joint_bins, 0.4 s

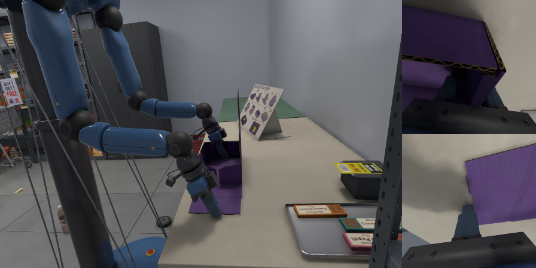R joints 14 -6 91 2 -64 -5, 460 -305 816, 37 -6 -93, 15 99 -1, 0. L joints -14 5 80 -4 -65 6, 525 119 822, 36 -2 -93, 15 99 4, 42. Torso joints 786. Base. Camera 461 -880 1222, -4 96 -28, 100 1 -9

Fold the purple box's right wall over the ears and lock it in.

124 125 149 126 111 132 0 128 128 129 128 128 128 114 128 128 128 128
